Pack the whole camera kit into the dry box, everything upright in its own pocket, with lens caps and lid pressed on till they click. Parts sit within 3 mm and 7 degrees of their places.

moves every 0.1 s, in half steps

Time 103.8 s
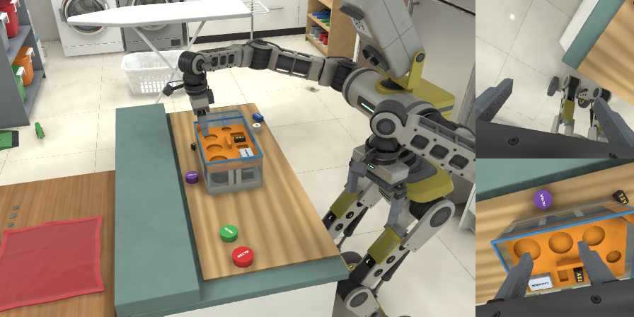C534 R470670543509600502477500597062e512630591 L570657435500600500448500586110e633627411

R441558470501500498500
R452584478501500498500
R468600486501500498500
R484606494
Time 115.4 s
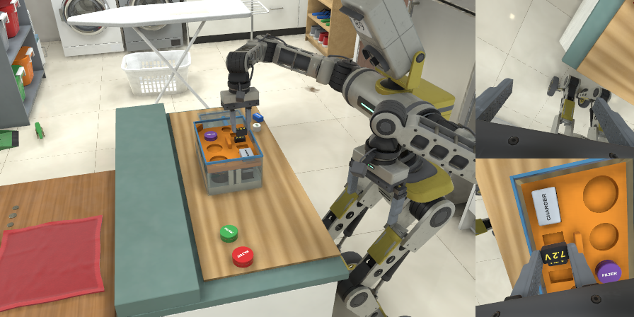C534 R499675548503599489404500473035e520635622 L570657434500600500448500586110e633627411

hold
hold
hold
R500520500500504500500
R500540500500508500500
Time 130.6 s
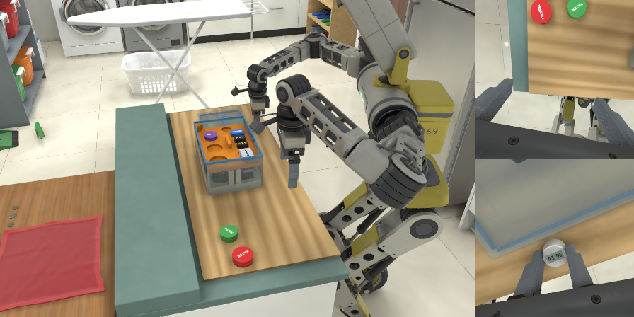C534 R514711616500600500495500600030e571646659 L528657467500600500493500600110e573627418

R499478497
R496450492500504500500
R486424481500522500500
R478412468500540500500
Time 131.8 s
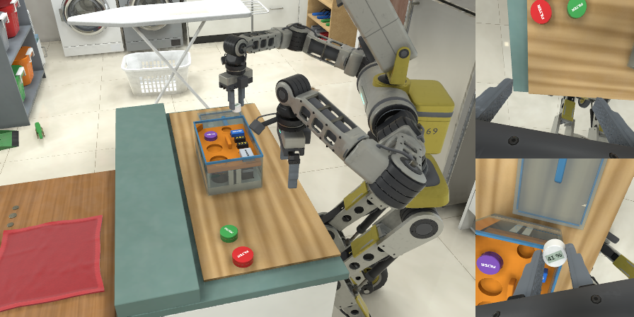C534 R493675586500600500579500561030e547630633 L528657467500600500493500600110e573626418

R454508438502534501500
R467512456499516502500
R483508479
R494502494
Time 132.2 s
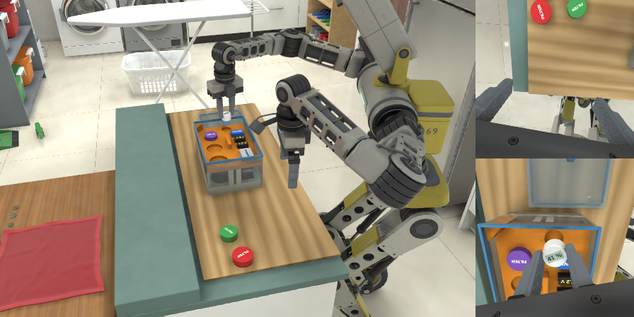C534 R486676576500600500588500547030e541630621 L528657467500600500493500600110e573626418

R500500500
hold
R500504500
R500520500
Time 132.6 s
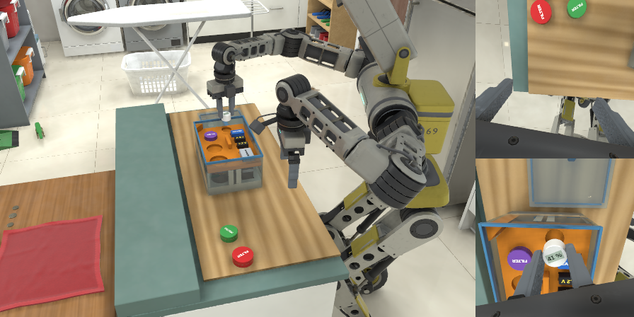C534 R486677576500600500588500547030e541630621 L528657467500600500493500600110e573626417

R500536500
R500542500
R500538500
R500528500
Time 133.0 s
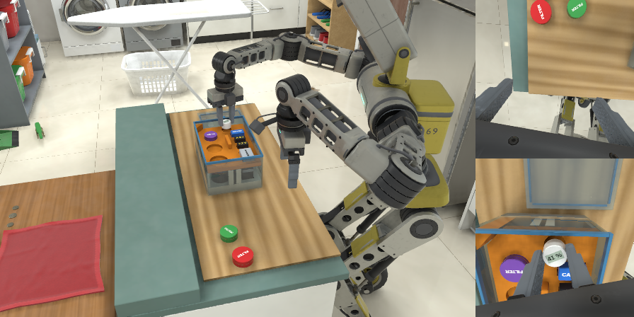C534 R486684576500600500588500547030e541634622 L528657467500600500493500600110e573626417

R500520500
R500516500
R500514500
R500510500
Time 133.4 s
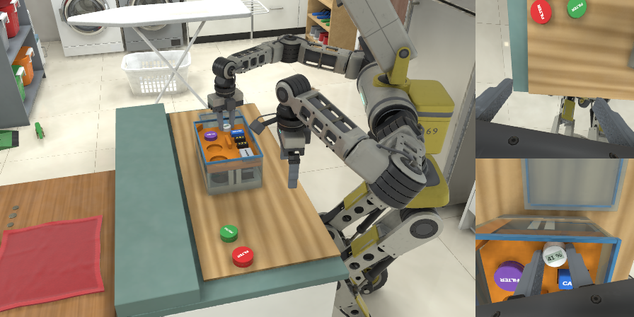C534 R486689576500600500588500547030e541636623 L528657467500600500493500600110e573626417

hold
hold
R500500500
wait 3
R500500500500500500510
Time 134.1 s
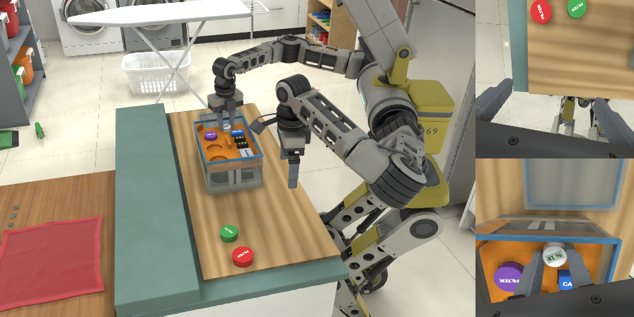C534 R486689576500600500588500547033e541636623 L528657467500600500493500600110e573626417

R500500500500500500509
hold
hold
R500492500 L493508500500498500460
R500472500 L477528502500496500460
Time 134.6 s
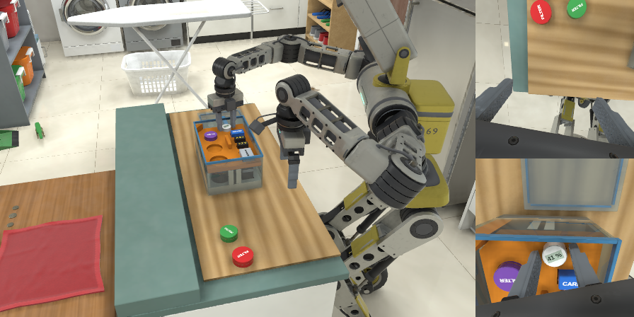C534 R486688576500600500588500547039e541636623 L527657467500600500492500600098e573627418

R498452506 L460550502500490500470
R497442522 L446566505500476500500
R495446547 L435576507500466500500
R490464573 L431582507500464500500
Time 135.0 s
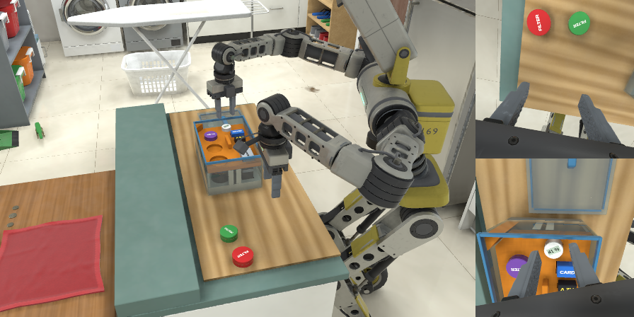C534 R486678579500600500588500547039e543631624 L518669468501600500480500598068e567628420

R488480590 L431582507501462503500e458504523
R489488596 L432582508501462503500e456504526
R490500594 L433580506501462503500e454506529
R489522589 L432580505501464503500
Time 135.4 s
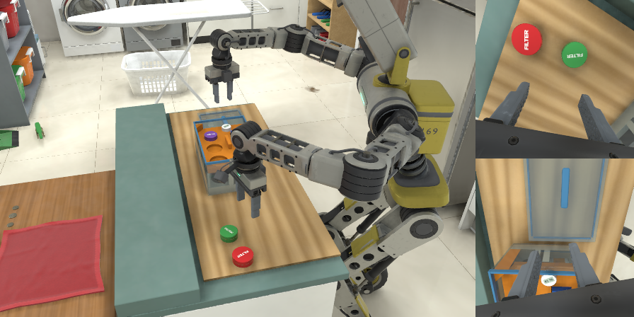C534 R483674601500600500588500547039e547630633 L501689470501600500450500587068e557629426

R488540586 L436574506499470502500
R489548582 L451560506500482500500
R493546572 L468538505502492501500
R495536554 L484516502
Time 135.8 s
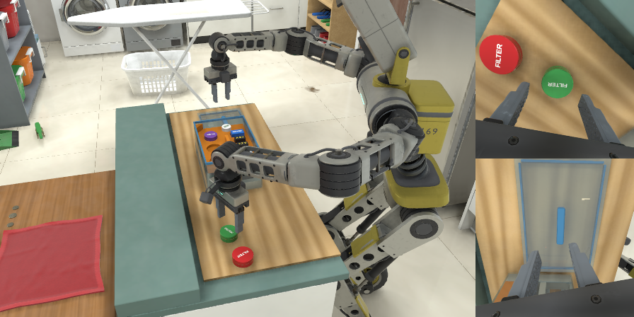C534 R480684619500600500588500547039e550635639 L490702470501600500437501578068e549632432

R496524536
R496510517
R499502504
hold
